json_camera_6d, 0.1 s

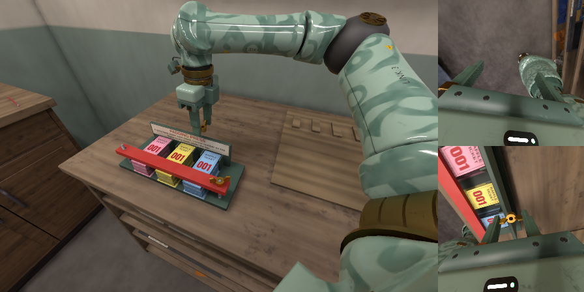R -45 -56 451, 1 75 66, 46 -59 66, 44. L -436 362 86, 0 75 66, 80 -40 45, 110. Base. Head -37 41. Camera 386, 0 -75 -66
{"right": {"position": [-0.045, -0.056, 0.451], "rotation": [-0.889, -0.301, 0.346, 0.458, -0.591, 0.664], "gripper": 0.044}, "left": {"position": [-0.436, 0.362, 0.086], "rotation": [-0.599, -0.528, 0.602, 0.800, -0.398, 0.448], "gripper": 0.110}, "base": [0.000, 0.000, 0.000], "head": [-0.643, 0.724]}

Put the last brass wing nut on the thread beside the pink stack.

{"right": {"position": [-0.074, -0.054, 0.444], "rotation": [-0.950, -0.207, 0.236, 0.314, -0.637, 0.704], "gripper": 0.035}, "left": {"position": [-0.436, 0.362, 0.086], "rotation": [-0.599, -0.528, 0.602, 0.800, -0.399, 0.447], "gripper": 0.110}, "base": [0.000, 0.000, 0.000], "head": [-0.643, 0.724]}
